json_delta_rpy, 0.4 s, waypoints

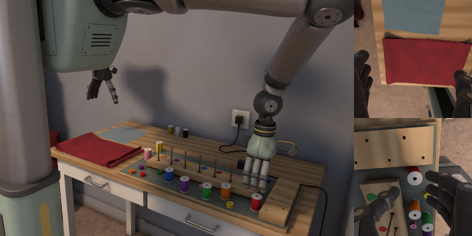R 341 -448 97, -2 0 -100, -100 -2 2, 40, tips 0 -30 145, 23 27 147, 0 28 147, -23 28 147. L 480 318 213, 0 0 -100, 0 -100 0, 126, tips 0 76 145, 23 -74 147, 0 -74 147, -23 -74 147. Base. Camera -423 -632 501, 82 50 -28, 53 -85 3

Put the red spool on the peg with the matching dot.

{"right": {"position": {"x": -2.7, "y": -2.8, "z": -17.6}, "rotation": {"roll": -0.1, "pitch": -1.2, "yaw": 0.0}, "thumb": {"thumb_x": 0.0, "thumb_y": 0.4, "thumb_z": 0.3}, "index": {"index_x": 0.0, "index_y": 0.4, "index_z": 0.1}, "middle": {"middle_x": 0.0, "middle_y": 0.6, "middle_z": 0.2}, "ring": {"ring_x": 0.0, "ring_y": -0.1, "ring_z": -0.7}}, "left": {"position": {"x": 0.3, "y": 0.2, "z": -0.2}}, "base": {"forward": 0.1, "left": 0.0, "turn_left": 0.0}}
